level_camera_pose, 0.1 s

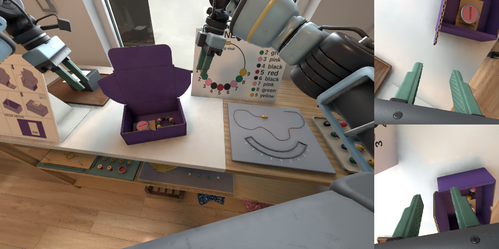R 54 245 480, -23 97 -6, 21 -1 -98, 40. L -348 245 394, 31 95 4, 21 -3 -98, 40. Base. Head -13 49. Camera 1261, 0 76 65, 100 0 0
R513561370477597494521499402040 L413561348531595504521497402040 B500500500 E500500

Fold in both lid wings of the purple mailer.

R513561371477597495521500402040 L413561349530595505521499402040
